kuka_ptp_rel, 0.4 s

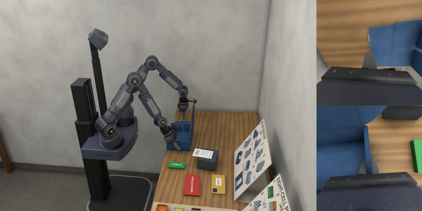R joints -49 52 -40 117 -19 -4 41, 500 -94 23, 51 0 -86, 0 -100 0, 9. L joints -7 39 -23 95 -10 44 -14, 494 291 37, 1 2 -100, -18 -98 -2, 0. Torso joints 477. Base. Camera 711 -1630 1127, -19 87 -45, 98 18 -6

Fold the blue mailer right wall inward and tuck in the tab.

R: PTP_REL {A1 3.61, A2 -0.42, A3 1.91, A4 -0.70, A5 -1.43, A6 0.58, A7 -0.97}
R: GRIP(0.4)
L: PTP_REL {A1 -1.85, A2 2.22, A3 -3.22, A4 -1.26, A5 3.52, A6 -0.09, A7 5.76}
L: GRIP(0.4)
